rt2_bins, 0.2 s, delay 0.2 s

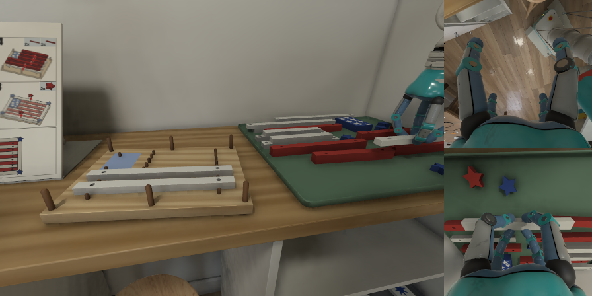R 206 -600 59, 1 -1 -100, 96 29 1, 21, tips 0 -17 122, 17 0 122, 0 17 123, -18 0 122. L 332 249 203, 0 0 -100, 0 -100 0, 126, tips 0 73 123, 73 0 123, 0 -73 123, -73 0 123. Base. Head -38 24. Camera 149 -57 202, 72 -56 -41, -62 -79 0

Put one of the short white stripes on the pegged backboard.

0 151 158 130 129 128 127 243 128 128 128 128 128 128 128 128 128 128 128 128 128 128 128 128 128 128 0 128 128 128 128 128 128 128 128 128 128 128 128 128 128 128 128 128
